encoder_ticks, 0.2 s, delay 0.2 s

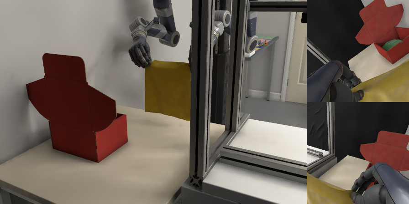R joints -16 -27 24 129 50 -58 -8, 354 -119 261, 15 56 -82, 97 9 24, 0, tips 16 42 123, 21 56 125, 5 56 125, -13 52 122, -28 53 109. L joints 19 -28 -40 135 -20 -62 8, 353 87 260, 22 -10 -97, -97 6 -23, 0, tips 15 -43 123, 21 -55 126, 4 -55 124, -12 -50 122, -28 -51 109. Torso joints 742. Base. Camera 1452 559 549, -81 -49 -34, -51 86 -3
1870,1737,2318,3520,2617,1392,1959,0,16,42,123,21,56,125,5,56,125,-13,52,122,-28,53,109,2260,1731,1599,3587,1822,1347,2137,0,15,-43,123,21,-55,126,4,-55,124,-12,-50,122,-28,-51,109,742,0,0,2048

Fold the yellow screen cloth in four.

1877,1688,2300,3509,2648,1446,1916,0,16,49,120,21,51,123,5,55,124,-13,53,122,-28,53,109,2231,1666,1640,3581,1817,1426,2127,0,16,-51,120,21,-48,123,4,-55,124,-13,-50,122,-28,-52,109,742,0,0,2048
